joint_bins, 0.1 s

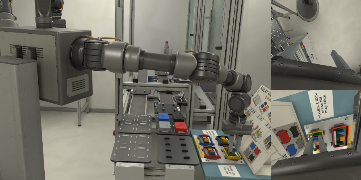R joints 82 69 -108 58 -67 10 52, 433 -696 47, 0 0 -100, -50 87 0, 18. L joints -19 142 49 126 -67 47 168, 376 292 437, 0 0 -100, 0 100 0, 110. Torso joints 935. Base. Camera -732 -928 598, 82 51 -26, 54 -84 2

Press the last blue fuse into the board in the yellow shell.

126 127 128 127 130 129 128 0 128 128 128 128 128 128 128 255 128 128 128 128
